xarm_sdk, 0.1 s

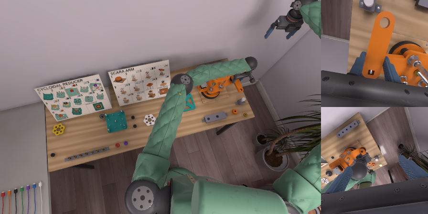R 945 -406 518, 0 0 -100, 5 -100 0, 110. L 852 -311 166, 0 -1 -100, -35 94 0, 40. Base. Camera 170 178 1329, 35 3 -94, 8 -100 0
right.set_servo_cartesian([944.6, -406.5, 517.6, 179.9, -0.1, 3.0])
right.set_gripper_position(850)
left.set_servo_cartesian([852.4, -311.4, 165.7, -179.7, -0.2, -159.8])
left.set_gripper_position(312)
base.move(0.0, 0.0, 0.0)

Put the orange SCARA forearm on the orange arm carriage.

right.set_servo_cartesian([944.6, -406.3, 517.6, 179.9, -0.1, 3.0])
left.set_servo_cartesian([852.7, -310.7, 160.6, -179.7, -0.2, -159.8])
left.set_gripper_position(235)
